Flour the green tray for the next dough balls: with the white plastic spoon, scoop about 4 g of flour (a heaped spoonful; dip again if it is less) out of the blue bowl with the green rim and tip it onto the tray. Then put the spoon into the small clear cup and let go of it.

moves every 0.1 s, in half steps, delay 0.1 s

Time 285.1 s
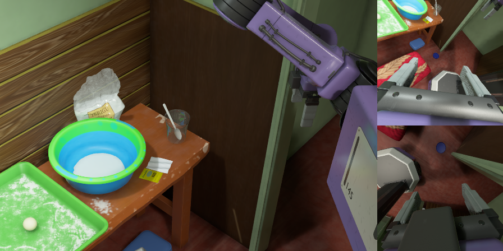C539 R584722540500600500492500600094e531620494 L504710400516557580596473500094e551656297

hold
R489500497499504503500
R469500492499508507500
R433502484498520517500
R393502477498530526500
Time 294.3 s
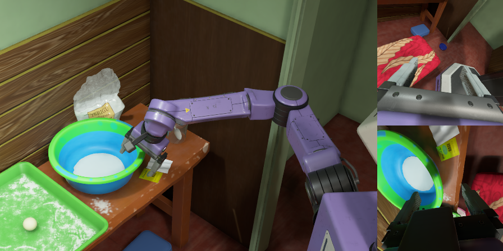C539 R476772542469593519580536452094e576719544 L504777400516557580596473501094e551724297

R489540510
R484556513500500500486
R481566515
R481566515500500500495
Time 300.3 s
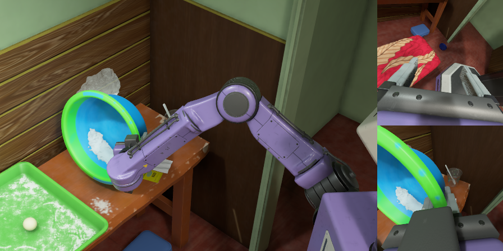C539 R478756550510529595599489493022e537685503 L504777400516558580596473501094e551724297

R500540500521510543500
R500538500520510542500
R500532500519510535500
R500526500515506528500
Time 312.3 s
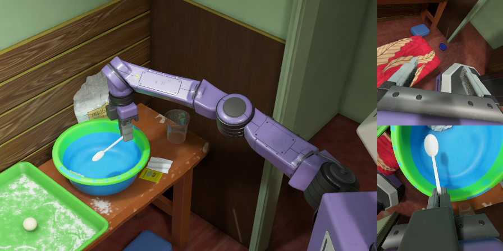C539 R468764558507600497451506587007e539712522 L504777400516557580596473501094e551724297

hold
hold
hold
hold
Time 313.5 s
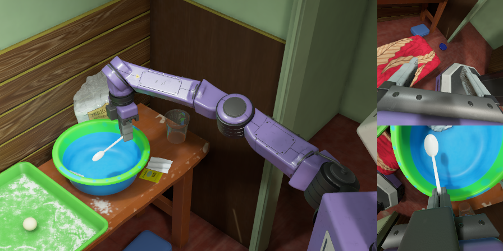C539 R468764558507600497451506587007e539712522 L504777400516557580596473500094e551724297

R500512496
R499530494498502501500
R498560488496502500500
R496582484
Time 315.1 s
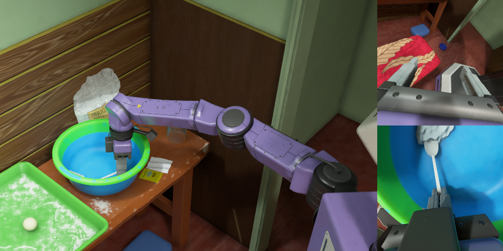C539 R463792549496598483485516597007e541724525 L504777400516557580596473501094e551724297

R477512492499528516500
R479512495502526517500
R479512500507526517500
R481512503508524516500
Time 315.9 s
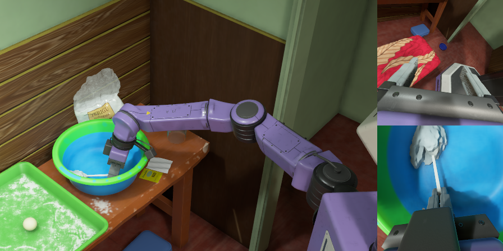C539 R456795548474596493512510599007e550724533 L504777400516557580596473501094e551724297

R500436504511498508500
R503424505510496511500
R500412504509494513500
R498412505507492514500
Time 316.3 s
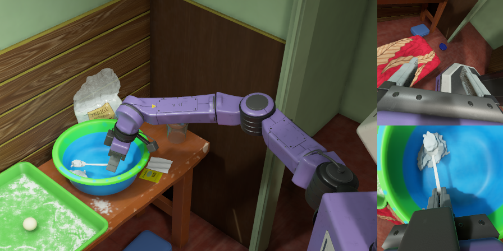C539 R456784549469595499510504599007e555721536 L504777400516557580596473500094e551724297

R497428504504494512500
R499450503503496510500
R500474500
R500488500501498502500
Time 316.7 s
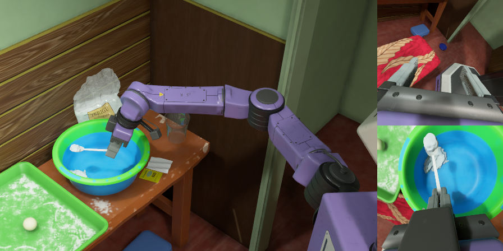C539 R456772550462592501506502600007e560718539 L504777400516557580596473500094e551724297

hold
hold
hold
hold
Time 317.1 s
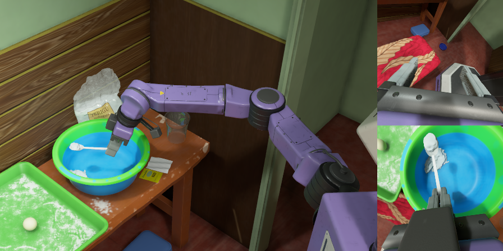C539 R456771550462592501506501600007e561718539 L504777400516557580596473501094e551724297

hold
hold
hold
R498498492502496499500
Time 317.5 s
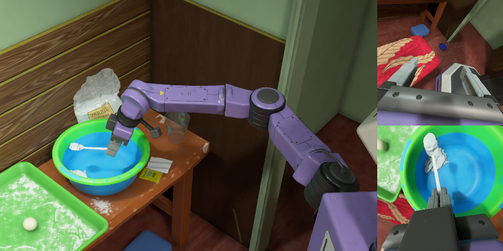C539 R456771550462592501506501600007e561718539 L504777400516557580596473501094e551724297

R495498482505492497500
R488494464512484493500
R482490449518476491500
R477488431521468489500
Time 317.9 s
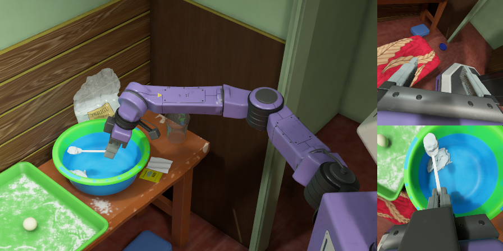C539 R455770546464593503499497600007e559718538 L504777400516558580596473501094e551724297

R472488422526462489500
R470492417527460488500
R468496417528460485500e445488461
R466504418528460485500e443490456
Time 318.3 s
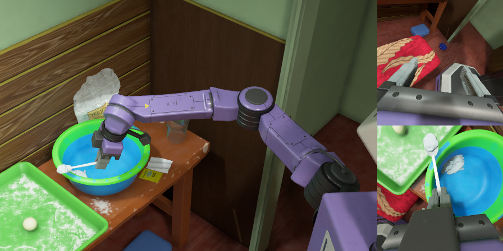C539 R449769530470595511473481594007e549714532 L504777400516558580596473501094e551724297

R465514421528460485500
R464524424529460487500
R464528428531464486500
R468526435542470485500
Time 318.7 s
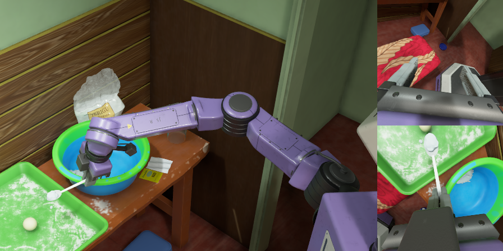C539 R443772516475594521449468580007e539712522 L504777400516558580596473501094e551724297

R475518443555478484500
R482506453573486484500
R489496458586492484500
R492490459598496484500
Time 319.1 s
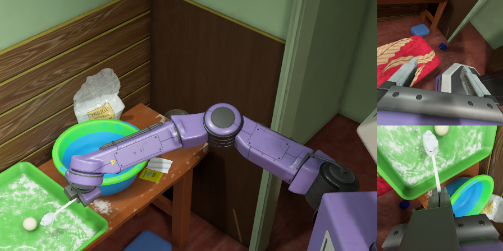C539 R439774507480581555437447556007e527710505 L504777400516558580596473501094e551724297

R493488456603500484500
R491490453597500487500
R493494452585500489500
R495496457562500494500
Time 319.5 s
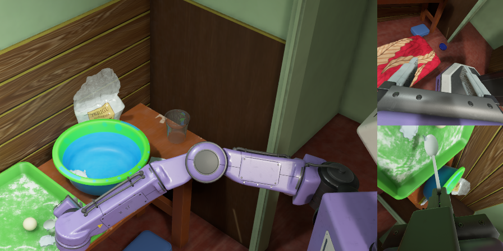C539 R438773501485544588431431523007e519714483 L504777400516557580596473501094e551724297

R498498470543500495500
R498500483524500499500
hold
hold
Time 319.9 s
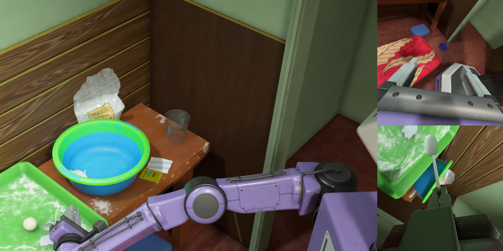C539 R437773495486520597430429505007e519729465 L504777400516558580596473501094e551724297

hold
hold
hold
hold
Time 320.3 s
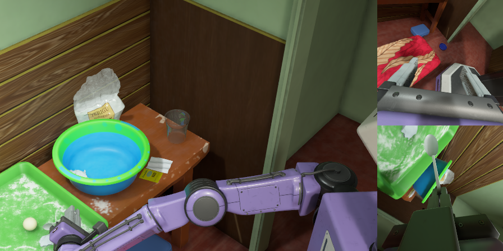C539 R437773495486520597430429504007e519729465 L504777400516557580596473501094e551724297

R505490509496502500500
R510478519491502500500
R519456540485506501500
R524440555479508502500
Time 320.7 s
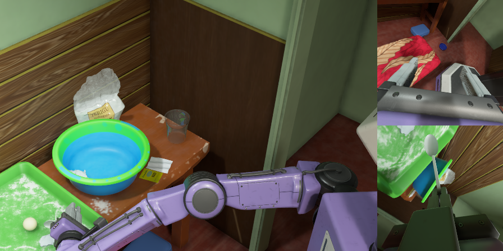C539 R439770498486524596430429508007e518721470 L504777400516557580596473501094e551724297

R529426564474512502500
R530422566470512502500
R534426568467514502500
R536434572465514503500
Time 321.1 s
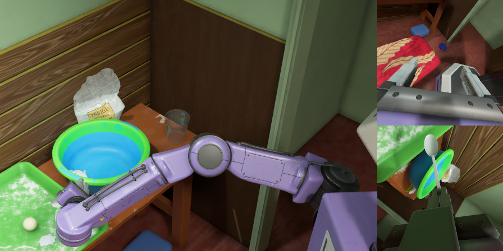C539 R443758508491538592432431522007e521708482 L504777400516557580596473500094e551724297

R537450575462516502500
R538466577461516503500
R541482578456518503500
R543490577454518504500
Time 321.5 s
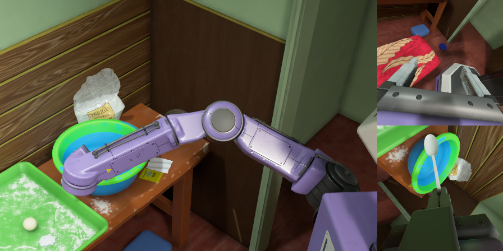C539 R450750522499559581436438544007e528697498 L504777400516557580596473500094e551724297

R542500575452518503500
R541506573450520504500
R538514568447520503500
R536518565447520503500
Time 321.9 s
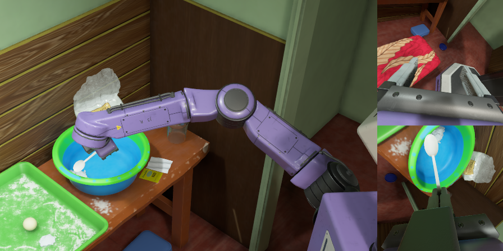C539 R457750535506580560443453568007e536697512 L504777400516557580596473500094e551724297

R533522559447520503500
R532526556448522505500
R528536553448522505500
R524546550450520504500
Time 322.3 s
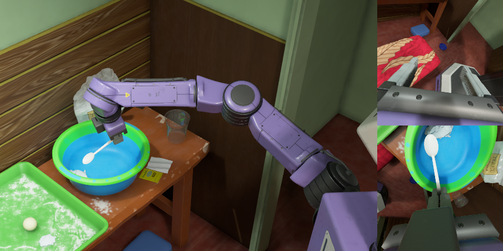C539 R464755547510596525456481588007e542703522 L504777400516557580596473501094e551724297

R520560542452518503500
R514570531458516502500
R507584514469512501500
R502594499480508501500
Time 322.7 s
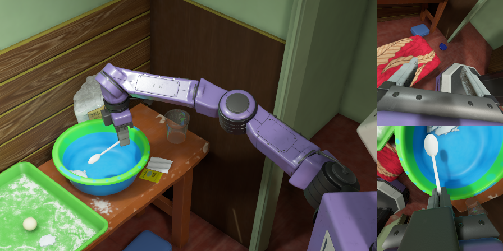C539 R467767553510599498465506594007e539712522 L504777400516558580596473501094e551724297

R497598490489506501500
R496590488494504501500
R497576490
R496560493498504501500
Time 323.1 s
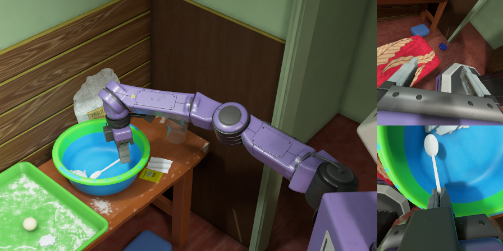C539 R466782551510599492468511594007e537718522 L504777400516558580596473501094e551724297

R494544494498512501500
R490530489497522504500
R484518486496532505500
R479510482495538507500
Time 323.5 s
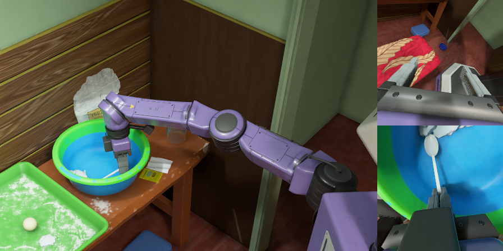C539 R465790550508599490476512596007e536723521 L504777400516557580596473501094e551724297

R477506483496540509500
R476508485497538511500
R477508490498536510500
R476508492499536512500
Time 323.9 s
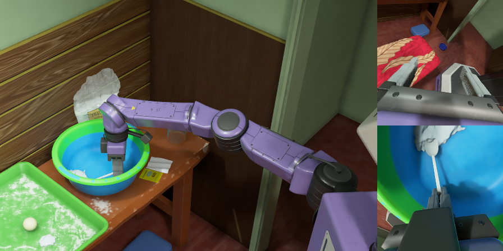C539 R461791547500599486499514599007e537724522 L504777400516557580596473501094e551724297

R475508495502532512500
R478510500503530514500
R480510504505526513500
R482510509507524514500
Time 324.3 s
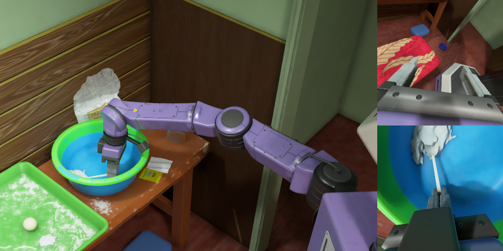C539 R457793546490599488518513598007e540724525 L504777400516557580596473501094e551724297

R485506510509520513500
R488498511511516512500
R492482506511508512500
R498466505513502511500
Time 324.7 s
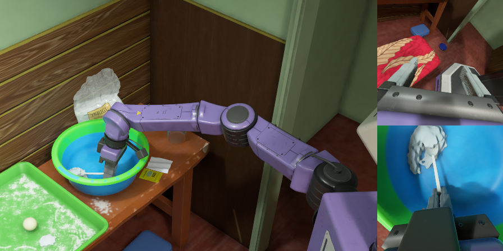C539 R454794548481598496529510595007e543724528 L504777400516557580596473501094e551724297

R500446504514498513500
R501428506512496514500
R500414504510494515500
R500410504510492515500
